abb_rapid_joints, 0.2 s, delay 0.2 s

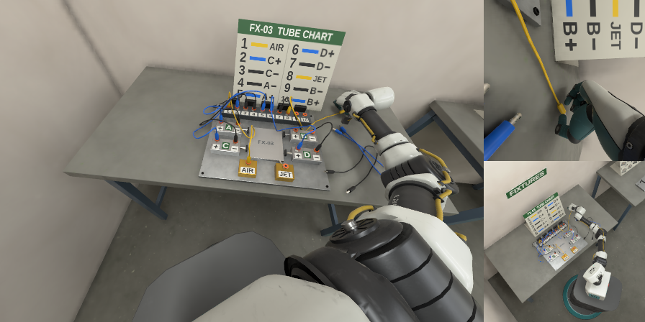R joints 16 70 68 53 -40 -30, 462 -783 9, 4 -60 -80, 100 8 0, 11, tips 17 29 106, 18 66 108, 6 43 74, -10 40 66, -21 39 59. Torso joints 208. Base. Head -27 48. Camera 141 -42 487, 46 -30 -84, -45 -89 7
MoveAbsJ [16.2,69.9,67.7,53.0,-40.0,-30.5], vmax, fine, tool0;
g_MoveTo 10.9;
Set_thumb [17.4,28.5,106.2];
Set_index [17.8,65.5,107.9];
Set_middle [6.1,43.2,74.2];
Set_ring [-9.7,40.2,66.0];
Set_little [-21.3,38.7,59.3];
Set_torso [207.5];
Set_base [0.0,0.0,0.0];
Set_head [-26.9,48.0];

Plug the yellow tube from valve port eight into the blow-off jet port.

MoveAbsJ [16.8,68.2,66.7,51.6,-39.4,-31.2], vmax, fine, tool0;
g_MoveTo 3.4;
Set_thumb [17.4,33.5,106.2];
Set_index [17.8,60.5,107.9];
Set_middle [6.1,43.3,74.4];
Set_ring [-9.8,40.1,66.0];
Set_little [-21.2,39.0,59.1];
Set_base [-0.1,-0.1,0.0];
